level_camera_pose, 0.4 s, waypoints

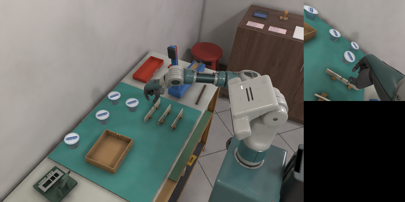R 8 935 983, -5 100 2, -88 -5 48, 8, tips 15 30 125, 15 63 125, 6 44 75, -10 40 66, -21 39 60. Base. Camera 1838, 1 69 72, 100 -1 0
R502734496495600502412495548008t500500500i500500500m500500500r500500500l500500500 B500500500

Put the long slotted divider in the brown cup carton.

R504750495494600502412494548003t500502500i500498500m500499500r499500500l501500500
